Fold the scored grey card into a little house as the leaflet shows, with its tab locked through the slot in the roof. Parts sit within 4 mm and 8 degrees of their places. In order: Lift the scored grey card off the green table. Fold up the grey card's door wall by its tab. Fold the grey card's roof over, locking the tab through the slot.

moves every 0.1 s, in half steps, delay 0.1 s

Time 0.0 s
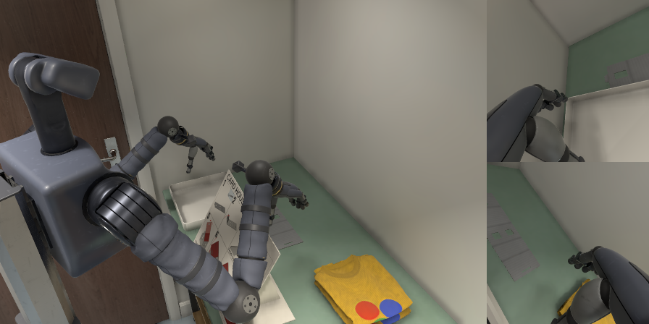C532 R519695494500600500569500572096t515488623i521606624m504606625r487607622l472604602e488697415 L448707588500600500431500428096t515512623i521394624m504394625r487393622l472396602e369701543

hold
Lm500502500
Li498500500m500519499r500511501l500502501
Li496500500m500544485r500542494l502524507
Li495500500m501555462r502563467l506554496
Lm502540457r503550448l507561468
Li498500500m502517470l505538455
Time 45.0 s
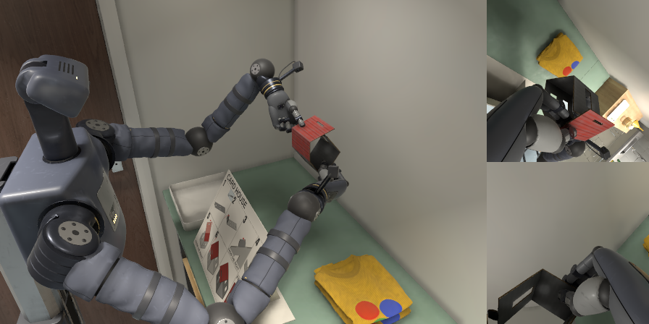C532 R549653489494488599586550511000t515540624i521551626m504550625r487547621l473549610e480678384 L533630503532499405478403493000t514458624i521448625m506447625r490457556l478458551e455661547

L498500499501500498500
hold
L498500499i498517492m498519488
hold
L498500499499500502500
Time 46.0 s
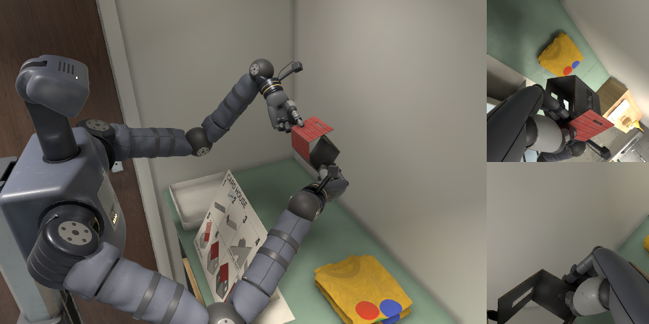C532 R549653489494488599586550511000t515540624i521551626m504550625r487547621l473549610e480678384 L533630503532500405479402493000t514458623i521448625m506447624r490457556l478458551e455662548

L498502499498500506500
L499502497498502506500
L497502497498502506500
hold
L500500500497500501500
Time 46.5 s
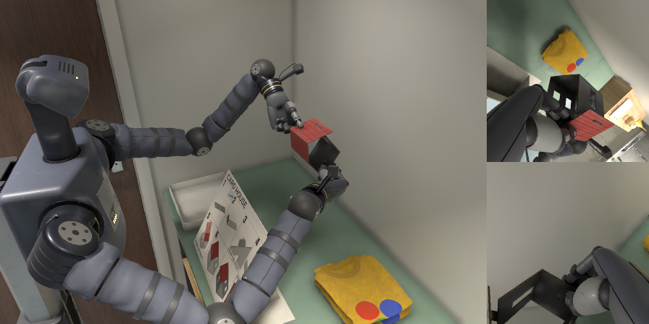C532 R549653489494488599586550511000t515540624i521551626m504550625r487547621l473549610e480678384 L532631502531500405484401495000t514458623i521448625m506447624r490457556l478458551e455662547

L500500500
L500500500500500500500
L498500499
L494502498501500498500
L491504495501500496500
L489506494501500496500
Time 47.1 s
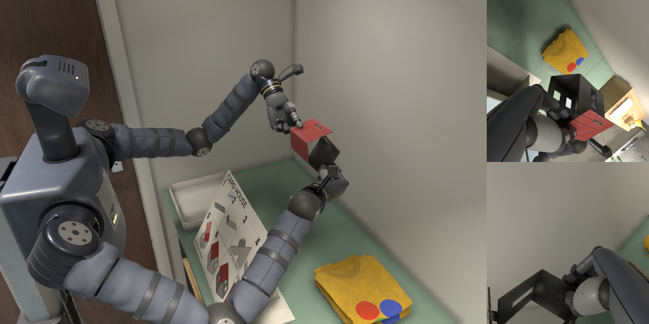C532 R549653489494488599586550511000t515540624i521551626m504550625r487547621l473549610e480678384 L532631502531499405484401496000t514458623i521448625m506447624r490457556l478458551e455662547

L491506497501500496500
L494504498
hold
hold
hold
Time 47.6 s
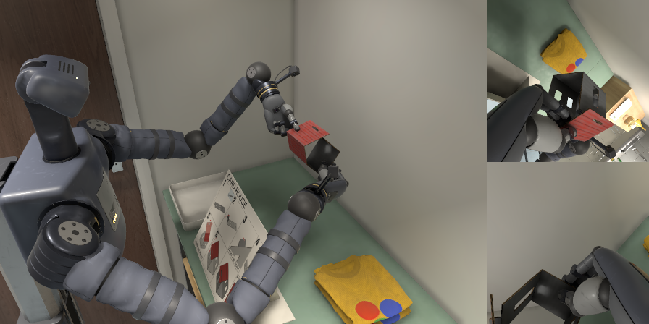C532 R549653489494488599586550511000t515540624i521551626m504550625r487547621l473549610e480678384 L530632502532499405481402495000t514458623i521448625m506447624r490457556l478458551e453665548

L497504497501500498500
L491506495502500494500
L491508497502500494500
L491508497502500494500
hold
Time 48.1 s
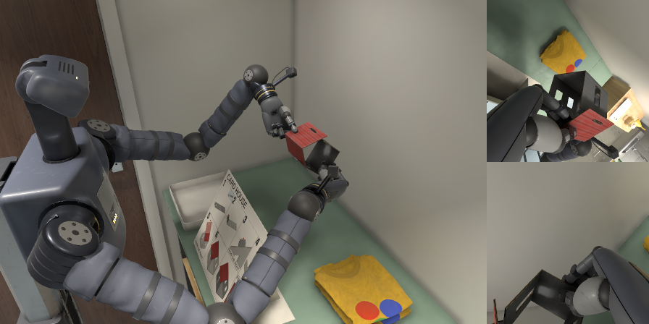C532 R549653489494488599586550511000t515540624i521551626m504550625r487547622l473549610e480678384 L528634501532499405477403493000t514458624i521448625m506448624r490457556l478458551e452667548

hold
hold
hold
L499502497499500504500
L499504497498500506500
L498504499497500508500
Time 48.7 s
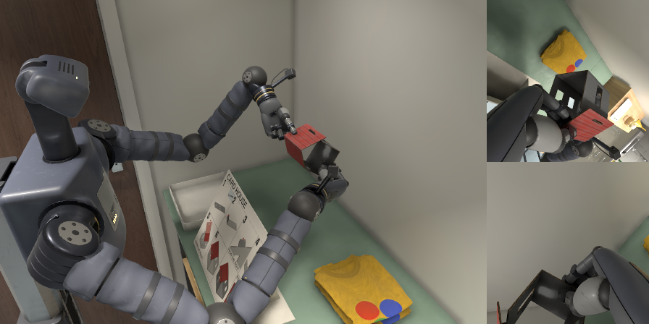C532 R549653489494489599586550511000t515540624i521551626m504550625r487547622l473549610e480678384 L528634501532499405478403493000t514458624i521448625m506448624r490457556l478458551e452668548

L498502499497500508500
L501500498497502508500
L501500498497502508500
L500502500497500508500
L500502500497500508500
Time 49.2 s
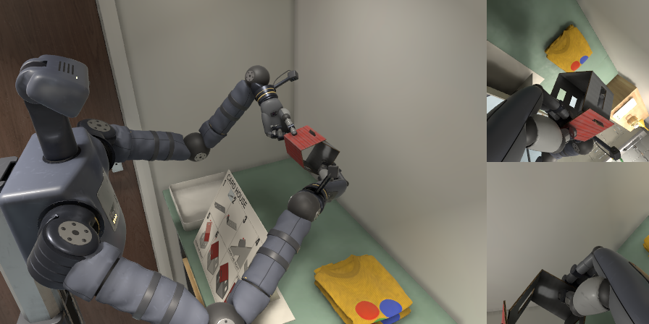C532 R549653489494488599586550511000t515540624i521551626m504550625r487547621l473549610e480678384 L528635500531499405485401496000t514458624i521448625m506447624r490457556l478458551e452667548

L500502500498500506500
L500502500497500508500
L501502498497500508500e501494504
L501502498497502508500e497492508
Le498496506
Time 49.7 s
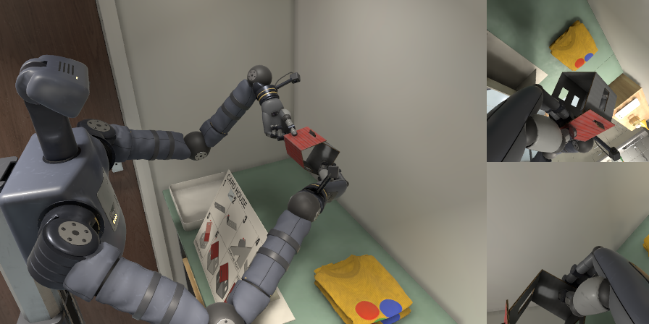C532 R549653489494489599586550511000t515540624i521551626m504550625r487547621l473549610e480678384 L528635500531499405492400498000t514458624i521448625m506447624r490457556l478458551e453666548

hold
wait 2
Rt501525489i497478489r501496498
Rt500509497i499492497m500499500r501498499
Rt500499500i500501500m500501500r500501500l500501500
Rt500498500i500502500m500502500r500502500l500503500
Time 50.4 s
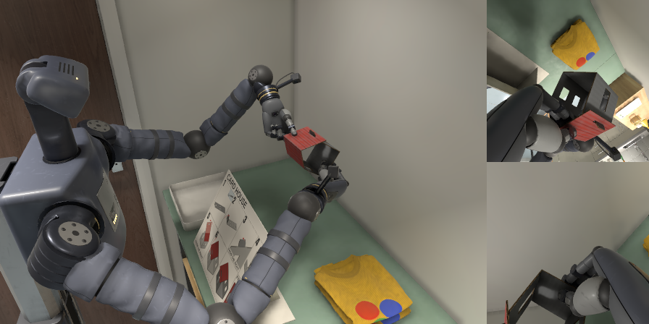C532 R549653489494489599586550511000t515539624i522551626m503550625r487548622l473549610e480678384 L528635501531499405493400499000t514459624i521448625m506447624r490457556l478458551e453665549

Rt500497500i500503500m500504500r500504500l500504500
Rt500496500i500504500m500504500r500505500l500505500
Rt500491500i500511500m500510500r500510500l500512500
Rt500493500i500508499l500511500
Rt500497500i500504499r500508500
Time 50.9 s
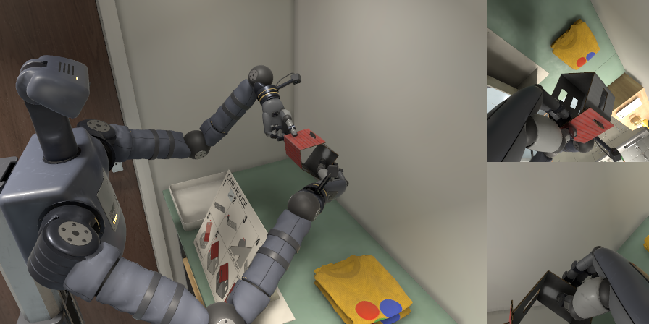C532 R549652489494488599586550511009t515533624i522558626m503557625r487555622l473556610e480678384 L528635500531499405493400499000t514458624i521448625m506448624r490457556l478458551e453665549

Rt500501500l500504500
R499500496
R501502473e496498475
R502506452e490500456 L498502499
R502506446e488502456 L497510501497498503500
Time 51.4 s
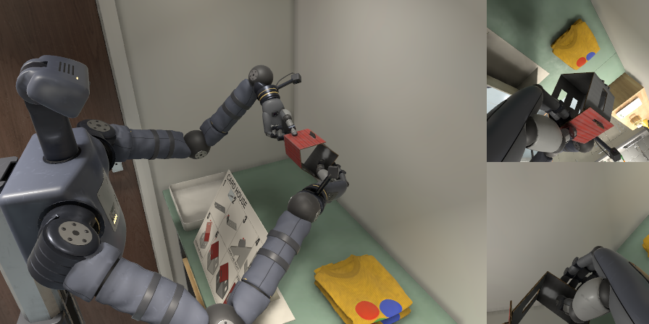C532 R549653487494489599586550511016t515531624i522562625m503563625r487563622l472565610e480678382 L528635501531499405493400499000t514458624i521448625m506448624r490457556l478458551e453665549

R501504454e489502464 L497522503495496507500
R501502473 L494546511490492516500
R502504488 L493568519488490523500
R501502498 L492580523487488525500
L492586523485488526500
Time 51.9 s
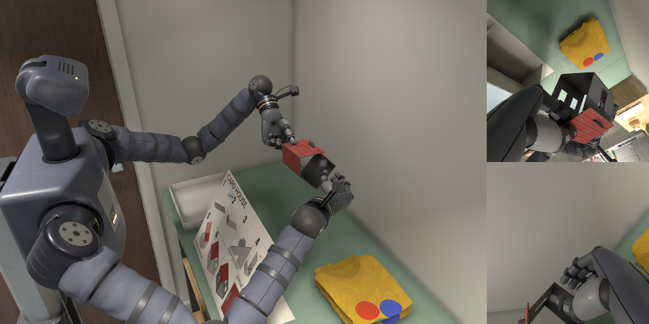C532 R549654477494489599586550511016t515531624i522562625m503563625r487563622l472565610e478678374 L527645503536497407505400505000t514458624i521448625m506448624r490457556l478458551e449671549

L491588520485488526500
L493588521486488527500
L493588521486488527500
L495588521487490525500
L497588522487490525500
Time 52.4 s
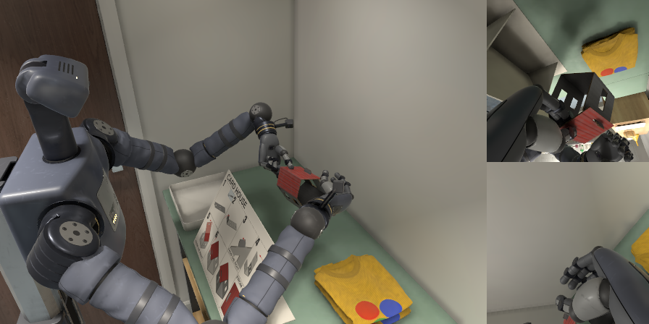C532 R549654477494489599586550511016t515531624i522562625m503563625r487563622l472565610e478678374 L525672510549495413530407522000t514458624i521448625m506448624r490457556l478458551e437685550

L497586522488488523500
L495586520488488523500
L495588520488490523500t505467482m499518489
L495588521488490521500
L495586521488490521500
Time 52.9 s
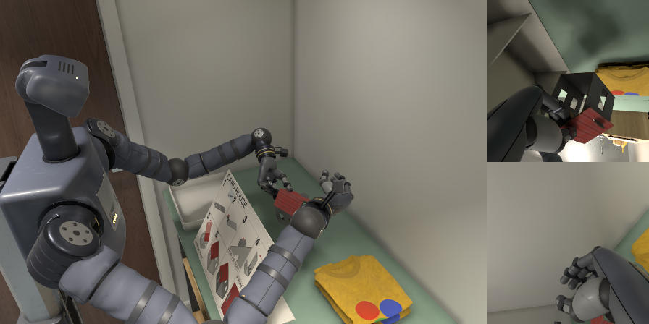C532 R549654477494489599586550511016t515531624i522562625m503563625r487563622l472565610e478678374 L525694515558496418545418536000t514458624i521448625m506448624r490457556l478458551e432691548

L497584520488490521500i498518491m500516490
L498582518491492520500
L497572514493494514500
L497560508497496509500i497517492m501515491
L499548504
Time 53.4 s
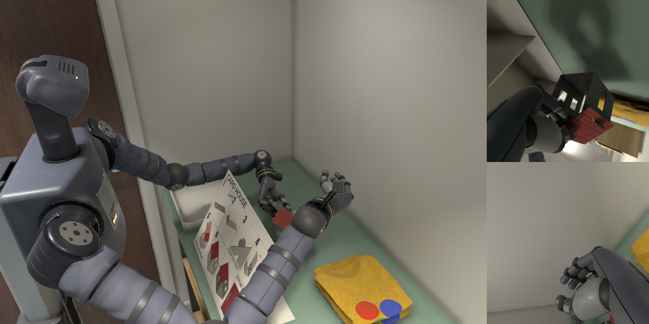C532 R549654477494489599586550511016t515531624i522562625m503563625r487563622l472565610e478678374 L524717521564499424556432547000t514458624i522448625m504448624r490457556l478458551e431693546

L499536502i496514493m501515491
L500526500i495508497
L500516500i495510496
L500508500i496517492m500517490
hold
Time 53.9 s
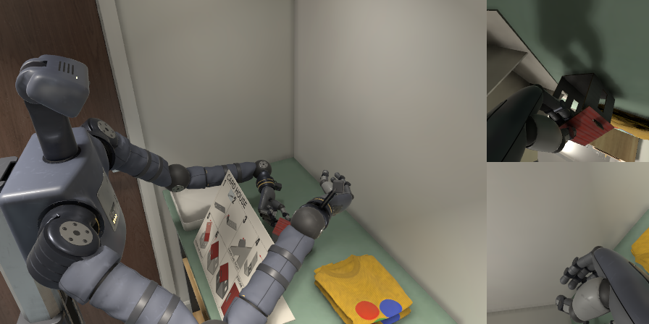C532 R549654477494489599586550511016t515531624i522562625m503563625r487563622l472565610e478678374 L524726521565500424557433548000t514458623i524447626m505447625r490457556l478458551e433693544

Li495515493m500518489
Li493509496
L500502500499500502500
L503502497502500505500i494512494
L506502496504500506500t505474488i497511495m500513492
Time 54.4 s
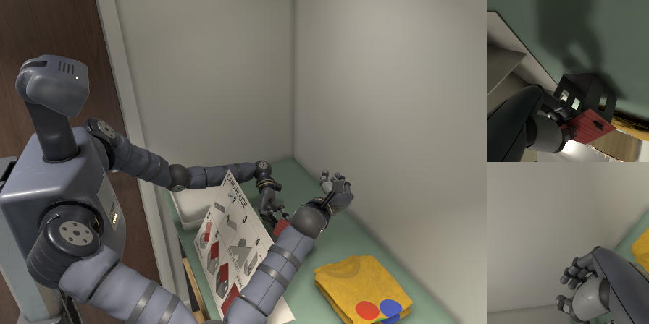C532 R549654477494489599586550511016t515531624i522562625m503563625r487563622l472565610e478678374 L524727521565501424557433548000t513458623i524448626m505447625r490457556l478458551e433693544

Lt502491497i500504499m500505498
L501500498502498501500t501501500i500499500m501499500
Lt501501500i501497500m503498500
Lt501502500i500496500m501497500
Lt501503500i500496500m500496500
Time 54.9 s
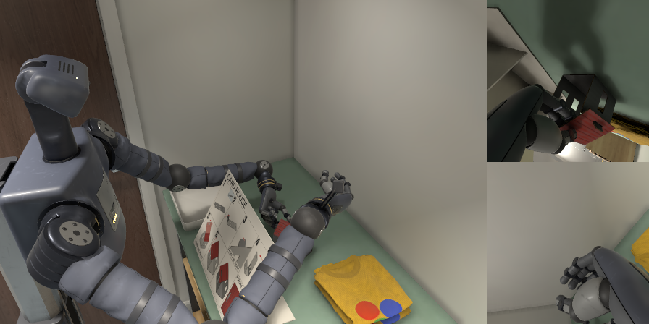C532 R549654477494489599586550511016t515531624i522562625m503563625r487563622l472565610e478678374 L525727520566505425558434547000t513461624i525446625m504445625r490457556l478458551e433693544

Lt501507500i500493500m501494500r500502504l501502503
Lt501505500i499495500r500501503l500501502
Lm502497500r500502507l500502505
Lt501501500r500500504
L497500503r500500504
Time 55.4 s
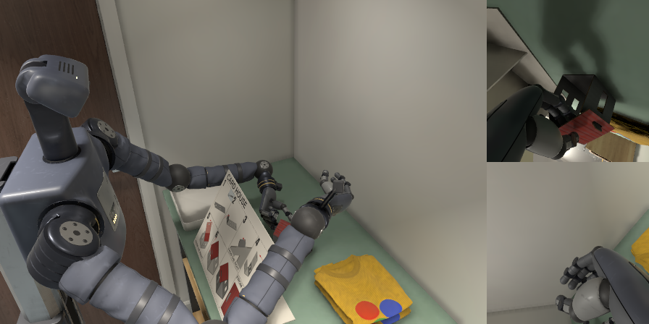C532 R549654477494489599586550511016t515531624i522562625m503563625r487563622l472565610e478678374 L525727520566504425558434547013t514467624i524439625m505439625r490459560l478460554e433693544

L485500514r500500502l501500502
L473498524r500500502
L466494531r500500502l501500502
L467488533500502500500t500505500i500495500m500496500
L471476534t500509500i500492500m500492500r500501501
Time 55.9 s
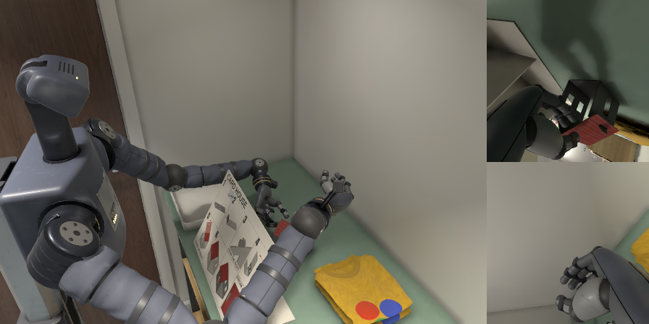C532 R549654477494489599586550511016t515531624i522562625m503563625r487563622l472565610e478678374 L520727525566505425558434547013t515467624i524439625m506439625r490459565l479461558e428694547

L475464536r500501501l500500501
L477452536
L481446536
L488466521
hold
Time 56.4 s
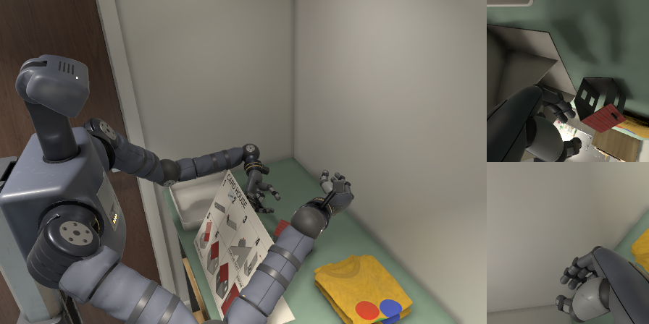C532 R549654477494489599586550511016t515531624i522562625m503563625r487563622l472565610e478678374 L512715536565505424559434546030t515476624i524431625m506431625r490460566l479461560e422692554

L500500500
hold
hold
hold
hold
